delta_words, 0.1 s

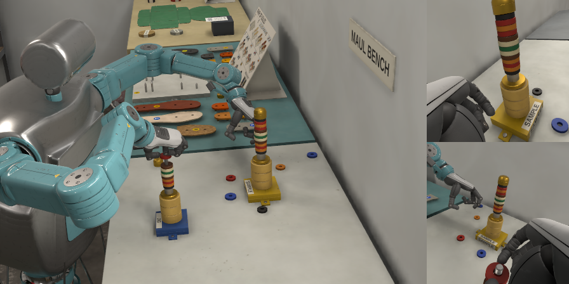R -157 700 1393, -11 87 49, 97 -1 25, 14, tips 18 26 107, 17 66 108, 7 45 64. L 42 793 1643, -26 86 -43, -85 1 53, 32, tips 16 -14 108, 16 -79 109, 6 -44 74. Base. Camera 902, -2 43 90, 100 5 0

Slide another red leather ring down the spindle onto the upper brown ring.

R down 16 close 14t500502498i501495498m499500500 L right 39 down 24 away 23 ccw 2t500500501i500500500m499501500 B500500500
